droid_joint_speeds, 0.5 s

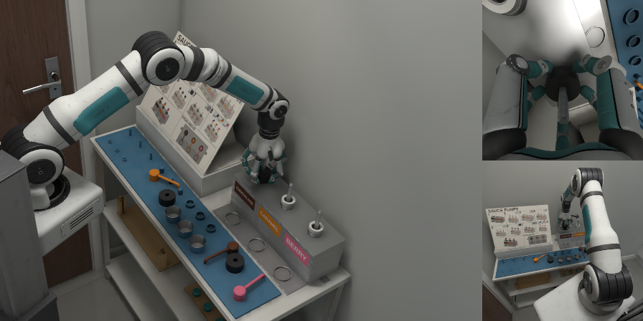R joints 25 53 75 0 52 -102, 647 -275 155, 0 0 -100, 22 98 0, 59, tips 0 -37 147, 35 -12 147, 22 30 147, -22 30 147, -36 -11 146. Torso joints 735. Base. Camera -564 -906 1330, 66 39 -64, 57 -82 9

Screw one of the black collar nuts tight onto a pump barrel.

[0.00, 0.00, 0.00, 0.02, 0.00, -1.76, 0.70, 0.000, 0.010, 0.000, -0.010, 0.004, 0.000, -0.005, -0.007, 0.000, 0.008, -0.010, -0.002, 0.010, 0.002, 0.000, 0.000, 0.000, 0.000, 0.000]
